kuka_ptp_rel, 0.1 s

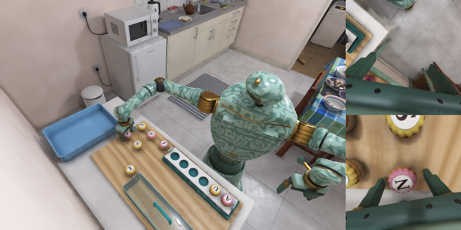R joints 110 101 -106 87 119 -98 110, 338 -649 852, 1 0 -100, 100 -7 1, 81. L joints 138 60 -105 130 150 -112 116, 381 243 1023, 0 0 -100, -21 98 0, 110. Torso joints 236. Base. Camera 860 -144 1770, -64 -25 -72, -41 91 5

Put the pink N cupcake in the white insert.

R: PTP_REL {A1 -0.06, A2 0.00, A3 -0.06, A4 0.04, A5 -0.06, A6 0.16, A7 -0.02}
